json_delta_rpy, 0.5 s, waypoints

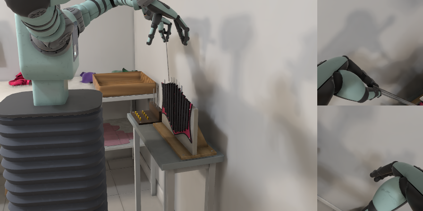R 358 -335 483, 0 0 -100, 100 0 0, 81, tips 13 -10 103, 18 89 104, 3 90 105. L 446 200 434, 10 -2 -99, -96 -25 -9, 0, tips 13 -33 105, 15 -43 105, 6 -37 56. Base. Camera 201 -1249 581, 14 95 -29, 99 -15 0

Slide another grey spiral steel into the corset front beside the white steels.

{"right": {"position": {"x": 0.6, "y": -0.3, "z": -0.3}, "thumb": {"thumb_x": -0.1, "thumb_y": 0.1, "thumb_z": 0.0}}, "left": {"position": {"x": -0.3, "y": -2.0, "z": -18.0}, "rotation": {"roll": 0.0, "pitch": 0.1, "yaw": 0.0}, "grip": 0.01, "thumb": {"thumb_x": 1.0, "thumb_y": -7.8, "thumb_z": -2.7}, "index": {"index_x": 0.4, "index_y": 4.4, "index_z": -1.6}, "middle": {"middle_x": 0.0, "middle_y": 0.0, "middle_z": -0.1}}, "base": {"forward": 0.3, "left": -1.0, "turn_left": 0.0}}
